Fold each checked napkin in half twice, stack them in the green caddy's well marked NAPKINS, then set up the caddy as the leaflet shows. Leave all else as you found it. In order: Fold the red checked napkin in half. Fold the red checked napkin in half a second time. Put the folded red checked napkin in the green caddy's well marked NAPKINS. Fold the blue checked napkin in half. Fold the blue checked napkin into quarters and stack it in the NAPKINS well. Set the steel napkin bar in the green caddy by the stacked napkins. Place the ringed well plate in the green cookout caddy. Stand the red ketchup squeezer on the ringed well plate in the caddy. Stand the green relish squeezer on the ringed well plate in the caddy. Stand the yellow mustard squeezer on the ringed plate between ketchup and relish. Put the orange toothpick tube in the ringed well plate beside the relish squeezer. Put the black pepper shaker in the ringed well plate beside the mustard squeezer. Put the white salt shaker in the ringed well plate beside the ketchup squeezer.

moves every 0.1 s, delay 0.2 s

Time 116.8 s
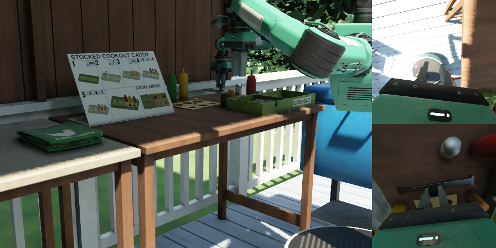C512 R546565777496600497571501430021e641505781 L539533569500600500460500592030e575512489

R530481450497501504500
R532488447496500504500
R532491447496500504500
R532492447497501503500e517497504
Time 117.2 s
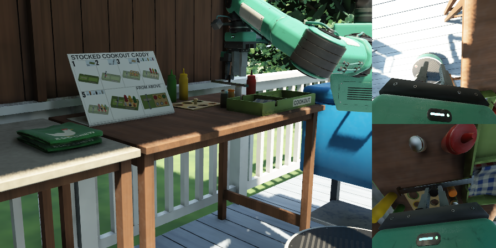C512 R557556758489599493571503429021e653503784 L539533569500600500460500592030e575512489

R532491446497501503500e515495503
R532491446497500503500e512495502
R532493446497500503500
R531494448497501504500
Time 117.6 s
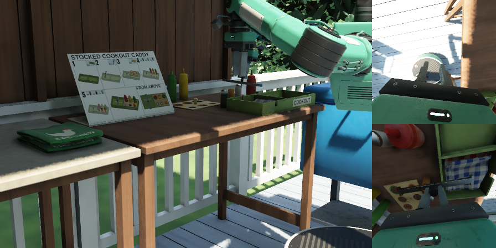C512 R570552736485598490570503428021e660501785 L539533569500600500460500592030e575511489

R529498453496501504500
R522510463496501503500
R515521475497500502500
R508524487498500502500
